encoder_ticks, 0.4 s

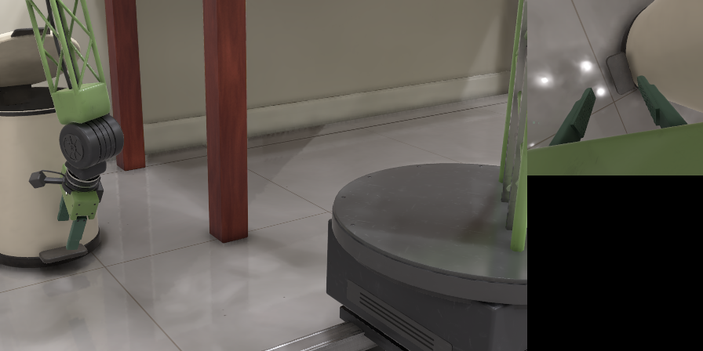R joints 2 94 97 18 -37 118, 803 -73 106, 41 -21 -89, 58 -69 43, 71. Torso joints 492. Base. Camera 83 1119 685, 24 -92 -33, -97 -25 0
2071,3114,3153,2258,1621,3390,71,492,0,0,2048

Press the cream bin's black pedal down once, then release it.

2048,3100,3210,2262,1586,3415,104,491,0,0,2048
